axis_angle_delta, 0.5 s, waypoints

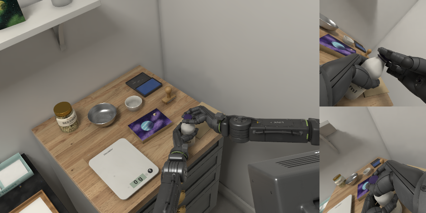R 574 -288 133, 64 70 -31, 74 -68 1, 4, tips 15 28 103, 14 49 104, 5 39 52, -8 34 49, -18 33 44. L 562 -317 71, -4 -100 -9, -100 4 -1, 25, tips 12 -24 104, 21 -66 107, 2 -58 108, -11 -63 102, -24 -74 92. Camera 54 231 923, 56 -44 -70, -68 -73 -8

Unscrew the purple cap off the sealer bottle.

right position: -0.4 0.1 0.2; rotation: 0.02 0.00 1.00 26.6; gripper: 0.0; thumb: 0.5 4.1 -2.9; index: 0.9 -4.0 -3.1; middle: 0.0 -0.1 0.2; ring: -0.1 0.2 -0.2; little: 0.0 0.2 -0.1
left position: 0.0 0.1 -0.4; rotation: -0.32 0.76 -0.57 0.4; gripper: 1.0; thumb: -0.5 -4.2 -2.2; index: -0.2 1.7 -0.2; middle: 0.1 1.3 -0.4; ring: 0.1 0.9 -0.2; little: 0.1 0.9 0.2
